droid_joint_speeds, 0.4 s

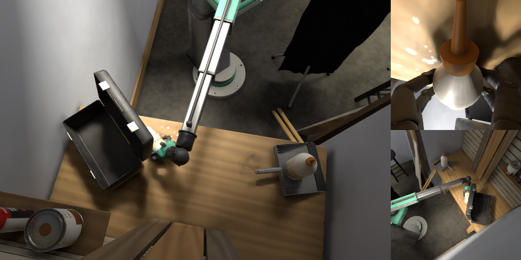R joints 51 263 263 -36 -102 25, 536 -834 42, -58 -19 -80, 20 -98 9, 70, tips 18 -39 146, 18 46 147, -18 49 147, -18 -42 146. Torso joints 803. Camera 909 -851 1336, -25 16 -95, 57 82 -2

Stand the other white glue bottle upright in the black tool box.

[-0.11, -0.018, -0.018, -0.13, 0.05, 0.18, 0.56, 0.000, 0.000, 0.000, 0.000, 0.000, 0.000, 0.000, 0.000, 0.000, 0.000, 0.000, 0.000, 0.001]
